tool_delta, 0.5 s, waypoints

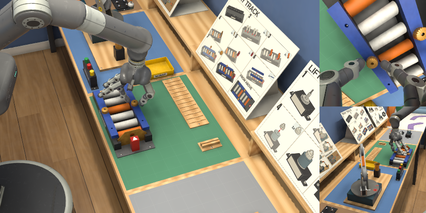R -80 1160 1282, -7 100 2, -97 -7 24, 32, tips 0 -29 176, 30 125 157, 0 26 178, -30 125 157. Base. Camera 1238, 1 68 73, 100 -1 0

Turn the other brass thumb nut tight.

R499500501500502471501t500499499i500500500m500500500r500500500 B500500500
